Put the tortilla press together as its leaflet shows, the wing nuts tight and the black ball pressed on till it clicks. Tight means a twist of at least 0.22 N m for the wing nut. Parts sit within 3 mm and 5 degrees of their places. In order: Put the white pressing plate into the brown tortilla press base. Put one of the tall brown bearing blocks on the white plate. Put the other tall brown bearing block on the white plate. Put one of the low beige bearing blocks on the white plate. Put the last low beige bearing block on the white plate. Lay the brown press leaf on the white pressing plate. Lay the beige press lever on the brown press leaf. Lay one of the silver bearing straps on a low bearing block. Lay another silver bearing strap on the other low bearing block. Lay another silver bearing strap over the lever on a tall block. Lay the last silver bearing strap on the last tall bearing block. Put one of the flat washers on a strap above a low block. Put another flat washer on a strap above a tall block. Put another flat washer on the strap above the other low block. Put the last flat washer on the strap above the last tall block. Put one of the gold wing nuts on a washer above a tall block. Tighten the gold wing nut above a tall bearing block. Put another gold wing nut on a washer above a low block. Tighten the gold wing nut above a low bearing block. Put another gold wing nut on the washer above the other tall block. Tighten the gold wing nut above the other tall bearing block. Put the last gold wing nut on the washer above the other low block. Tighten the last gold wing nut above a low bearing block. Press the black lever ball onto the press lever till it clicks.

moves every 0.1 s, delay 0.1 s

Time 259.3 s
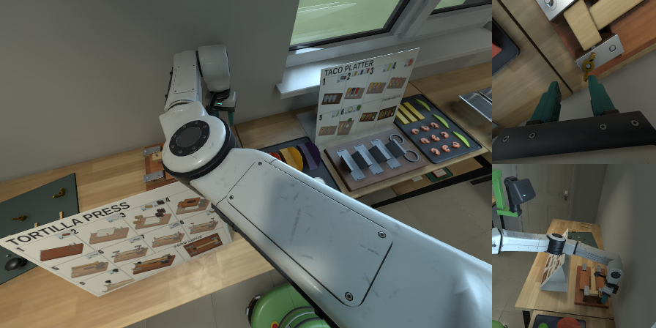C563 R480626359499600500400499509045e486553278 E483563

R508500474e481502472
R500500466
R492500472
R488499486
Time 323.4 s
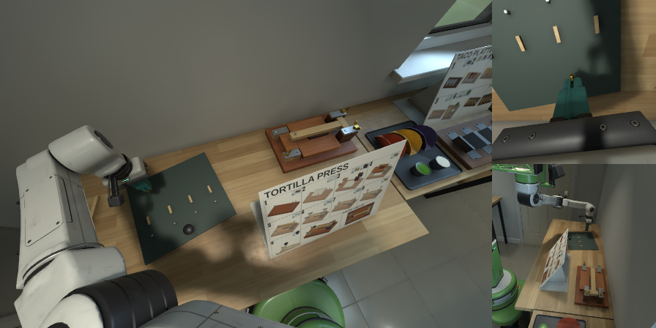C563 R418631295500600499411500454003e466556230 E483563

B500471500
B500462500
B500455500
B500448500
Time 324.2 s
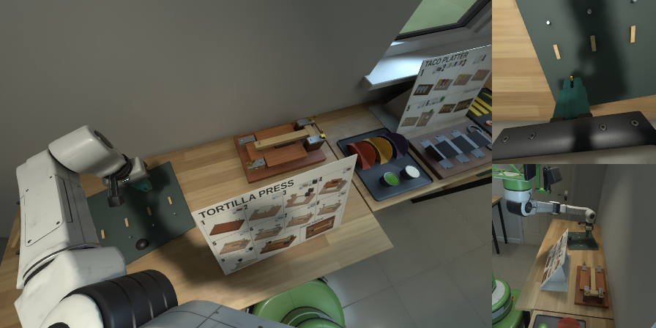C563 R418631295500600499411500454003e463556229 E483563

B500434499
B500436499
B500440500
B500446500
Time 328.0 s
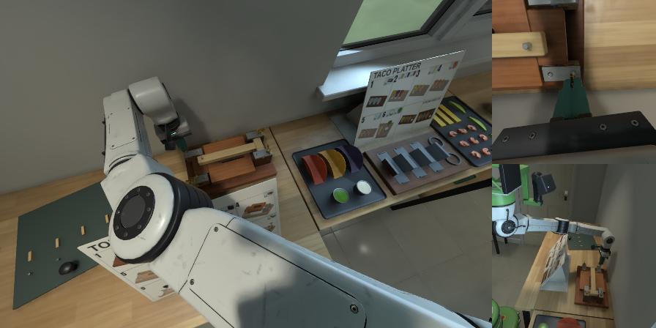C563 R442631332500600500410499457003e474556258 E483563

R501500498
hold
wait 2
R500500500
R500501500
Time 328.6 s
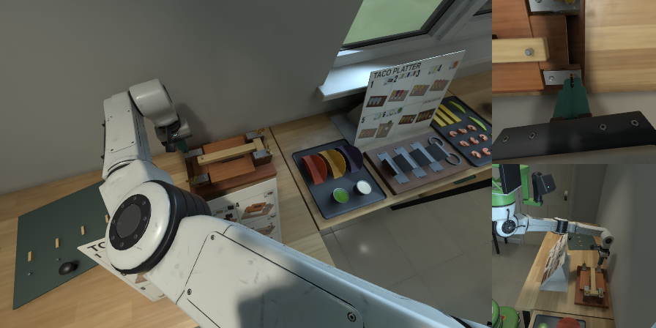C563 R443631331500600499410500457003e473556256 E483563

R500502500
R500503500
R500503500
R500503500
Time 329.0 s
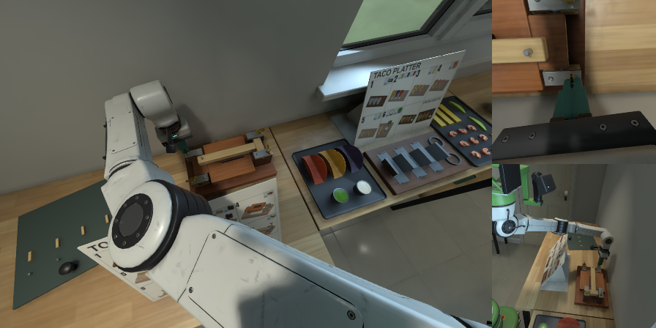C563 R443632331500600499410500457003e474557256 E483563

R500503500
R500503500
R500503500
R500502500
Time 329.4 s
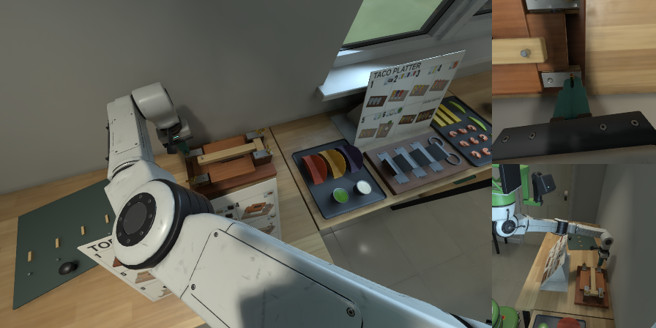C563 R442634331500600499410500457003e474557257 E483563

hold
hold
R500500500500520500500
R500500500500539500500
R500500500500547500500e499497500
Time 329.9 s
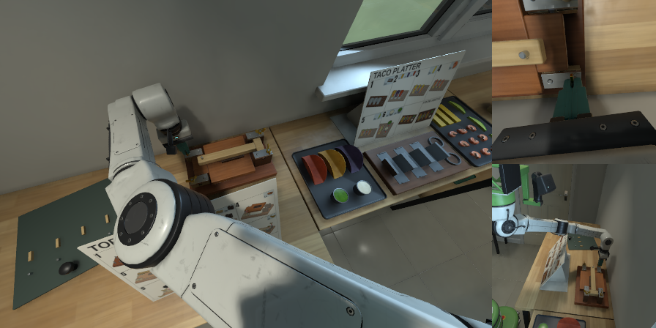C563 R443634331500600499406500466003e474558257 E483563

R500500500500548500500
R500500500500548500500
R500500500500548501500
R500500500500548501500e498496500
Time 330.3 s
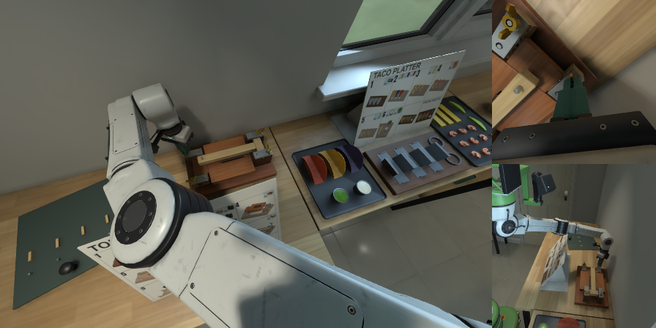C563 R443634331500600500406500534003e474557257 E483563

R500500500500548500500
R499500500500548500500
R499500500500548500500
R499500500500548500500
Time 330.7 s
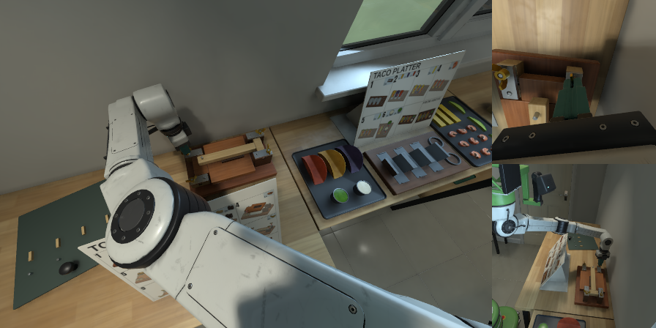C563 R443634331499600500450500587003e473556257 E483563

R500501500500545500540e499497500
R500501500500529500540
R499501500500511500540
R499500500501502500540
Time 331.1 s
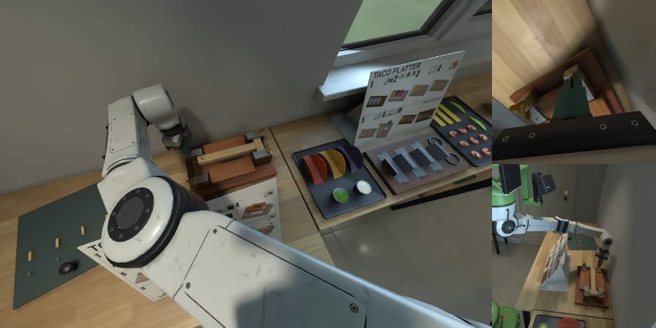C563 R443634331500600500507500600003e473555257 E483563

R500500500501500500535
hold
hold
hold
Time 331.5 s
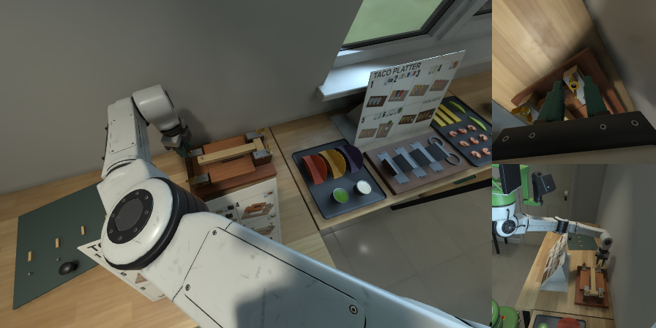C563 R442634331499600501509499600036e473555256 E483563

R502499499
R509499495
R516499490
R517499487
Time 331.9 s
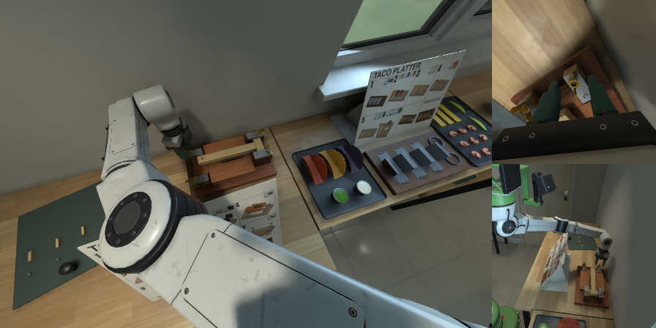C563 R444634330499600501509499600044e472556254 E483563

R512499486
R505500482
R497500479
R486500482
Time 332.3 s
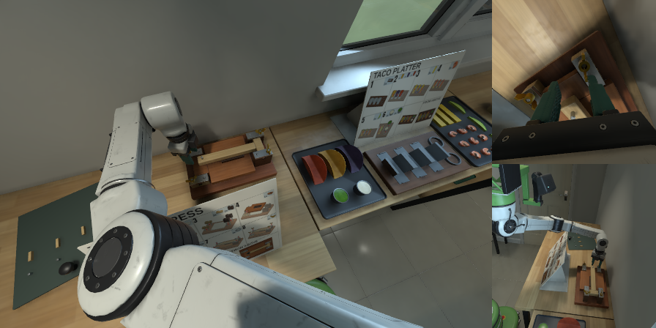C563 R449634324499600501509499600045e470557245 E483563

R477500489
R471500498
R469500505
R477500514
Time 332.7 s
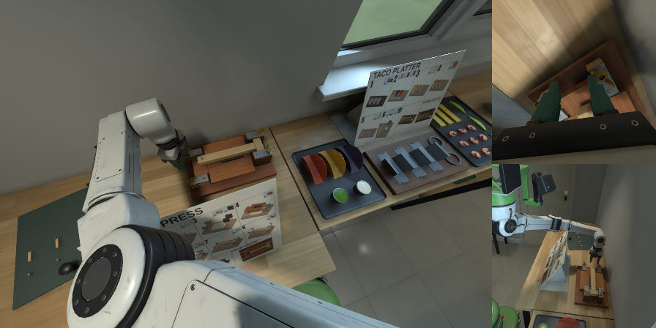C563 R441634320500600501509499600044e469557244 E483563

R491500520
R502500521500500501500
R510500518
R523499512e499498501
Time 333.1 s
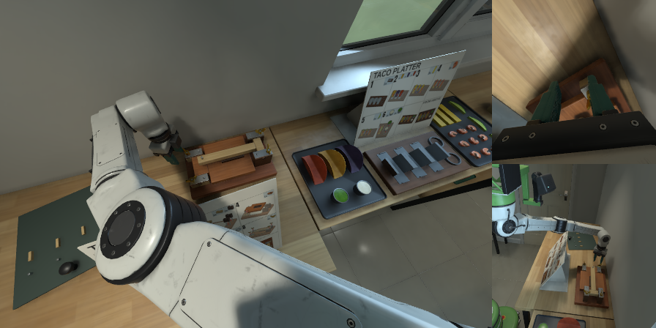C563 R435635326500600500509500600044e473556255 E483563

R534499504
R532499495
R523500488
R509500482
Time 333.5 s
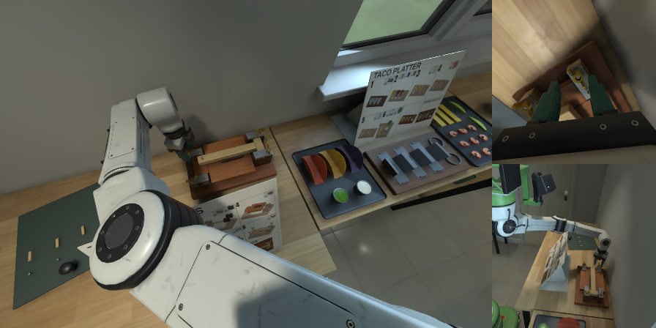C563 R446634328499600501509499600044e471556251 E483563

R501500478
R490500481
R481501487
R471500496
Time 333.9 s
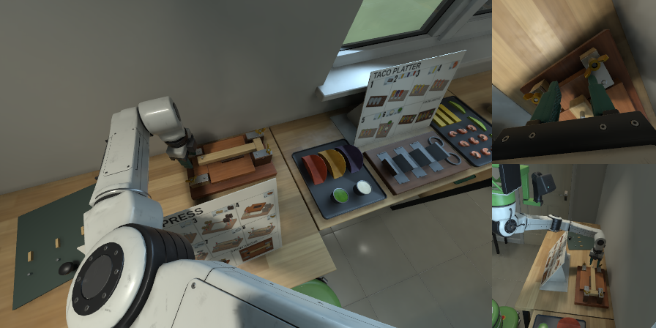C563 R447634321499600501509499600044e469557242 E483563

R467500504
R474500512
R488500518
R500499521
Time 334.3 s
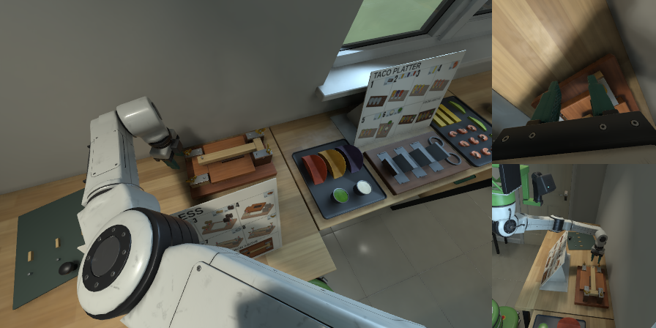C563 R436635322500600500509500600044e471556249 E483563

R507499520
R520499514
R531499506e496500490
R532500497
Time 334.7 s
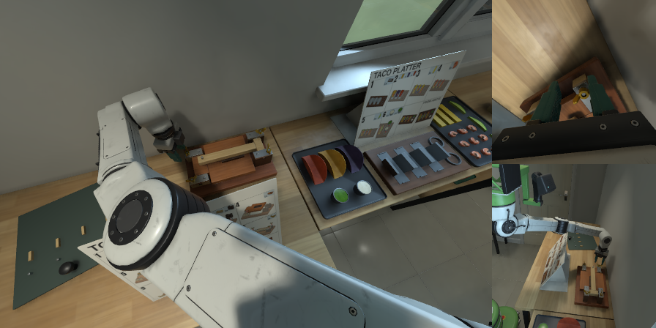C563 R439635329499600500509500600044e473556256 E483563

R526500490
R513500482
R503500478
R493500480
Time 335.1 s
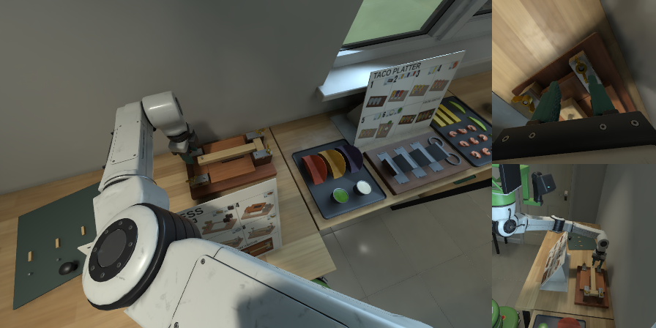C563 R449635325499600501509499600044e470557247 E483563

R485500485
R473500494
R466500502
R471500510
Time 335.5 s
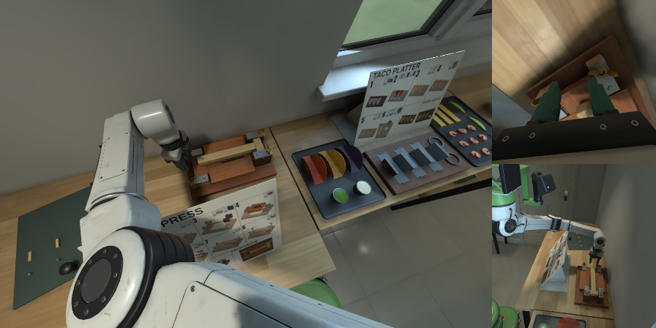C563 R443635320500600501509499600044e469557243 E483563

R484500516
R497500520
R505499521
R517499516
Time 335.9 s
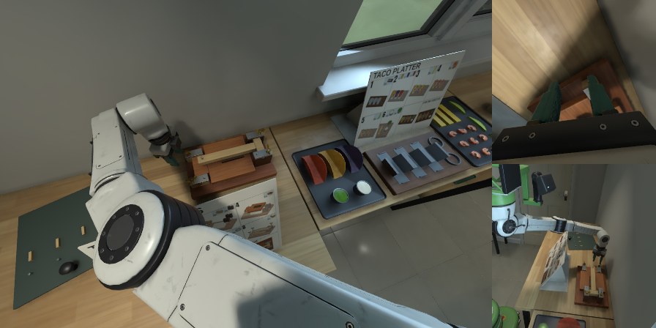C563 R435635325500600500509500600044e472556254 E483563

R528499509e497500494
R531500499
R529500492
R518500484
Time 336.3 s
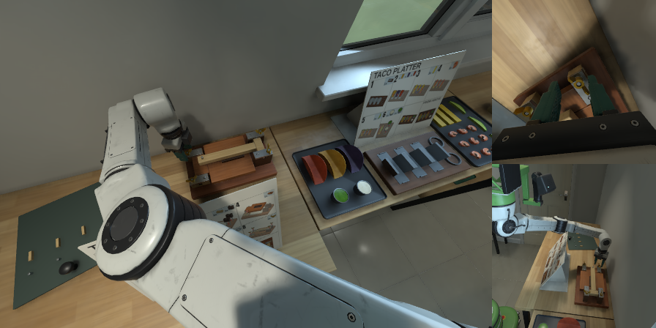C563 R444635329499600501509500600044e472556253 E483563

R506500479
R496500480
R488500483
R475500491
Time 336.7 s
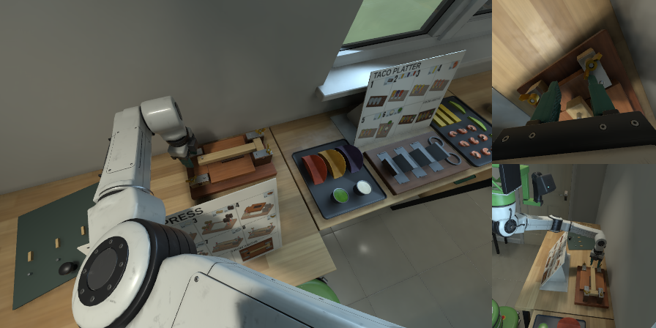C563 R448635322499600501509499600044e469557243 E483563

R466500499
R472500507
R486499512
R497494510
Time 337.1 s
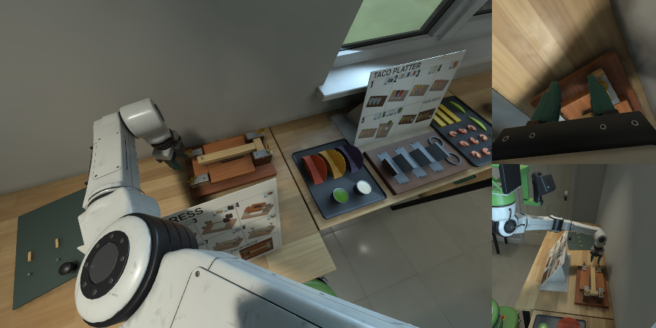C563 R437635321500600500509500600044e470557247 E483563

R500489506
R506490509
R512495516500500500484e503495511
R515499519e505496515
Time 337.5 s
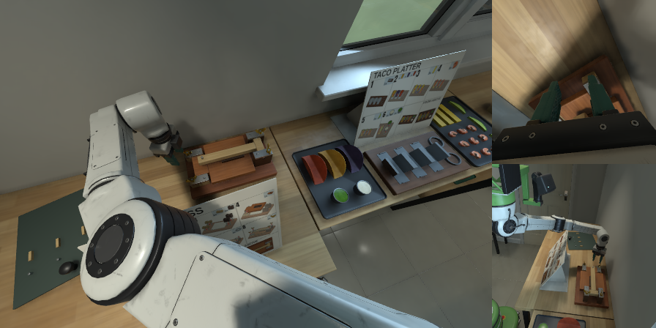C563 R437633324499600501509499600044e471555251 E483563

R513500517e505497515
R509500511
R504500504
hold
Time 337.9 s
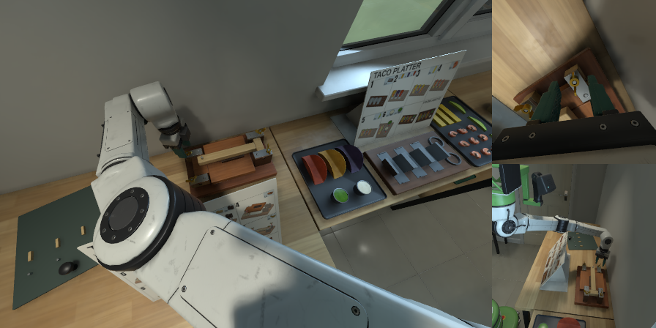C563 R442632331499600500509500600044e473554256 E483563

hold
hold
hold
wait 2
R500499500500478500500
